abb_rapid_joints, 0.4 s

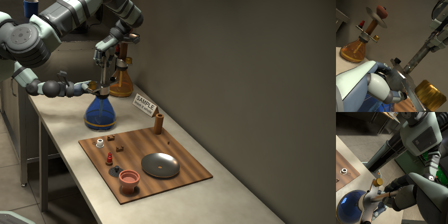R joints 129 16 -3 78 -48 -81 -110, 463 -237 272, 0 0 -100, -80 60 0, 11, tips 12 24 104, 20 46 105, 6 49 105, -8 34 50. L joints 62 -3 53 69 -49 21 -17, 469 -234 156, -1 -100 0, -100 1 -1, 50, tips 13 -7 104, 18 -69 105, 4 -69 105, -11 -67 102. Torso joints 727. Base. Camera -751 -937 834, 84 28 -46, 39 -91 15
T_ROB_R: MoveAbsJ [128.9,16.1,-3.4,77.5,-47.7,-80.9,-110.4], vmax, fine, tool0;
T_ROB_R: g_MoveTo 10.5;
T_ROB_R: Set_thumb [11.6,24.0,104.1];
T_ROB_R: Set_index [20.0,45.6,104.6];
T_ROB_R: Set_middle [5.9,48.6,105.0];
T_ROB_R: Set_ring [-8.1,33.8,49.9];
T_ROB_L: MoveAbsJ [61.9,-3.1,52.8,68.9,-48.7,21.4,-16.6], vmax, fine, tool0;
T_ROB_L: g_MoveTo 50.1;
T_ROB_L: Set_thumb [13.3,-6.6,104.3];
T_ROB_L: Set_index [18.4,-69.1,105.4];
T_ROB_L: Set_middle [3.9,-69.3,105.2];
T_ROB_L: Set_ring [-10.5,-66.9,102.4];
Set_torso [726.7];
Set_base [0.0,0.0,0.0];

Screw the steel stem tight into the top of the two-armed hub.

T_ROB_R: MoveAbsJ [141.2,23.8,-7.3,96.8,-33.3,-51.1,-89.5], vmax, fine, tool0;
T_ROB_R: g_MoveTo 0.0;
T_ROB_R: Set_thumb [15.7,45.0,97.1];
T_ROB_R: Set_index [18.0,38.6,101.6];
T_ROB_R: Set_middle [4.7,37.4,99.9];
T_ROB_R: Set_ring [-8.1,34.9,47.2];
T_ROB_L: MoveAbsJ [61.8,-3.1,52.8,68.6,-47.8,21.4,-16.1], vmax, fine, tool0;
T_ROB_L: g_MoveTo 35.2;
T_ROB_L: Set_thumb [14.2,-43.5,94.5];
T_ROB_L: Set_index [16.4,-49.9,102.4];
T_ROB_L: Set_middle [3.6,-57.4,102.4];
T_ROB_L: Set_ring [-10.6,-61.9,102.0];
Set_torso [725.7];
Set_base [0.0,0.2,0.0];
